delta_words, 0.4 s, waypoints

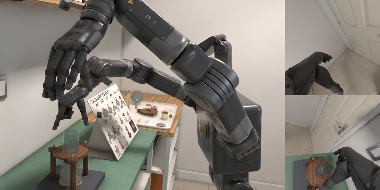R -229 353 976, -2 100 -1, -80 -2 -60, 71, tips 15 -12 123, 15 105 124, 6 43 76, -10 40 66, -22 39 60. L -138 131 581, 0 100 0, 44 0 90, 96, tips 15 12 123, 21 -106 124, 4 -106 125, -13 -107 122, -28 -104 102. Base. Camera 597, 1 23 97, 100 -6 0

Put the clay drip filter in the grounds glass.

R right 10 up 2 away 19 ccw 1 close 22t500515501i500480501m500500498r500500500l500500500 L right 0 tipaway 0 B500500500
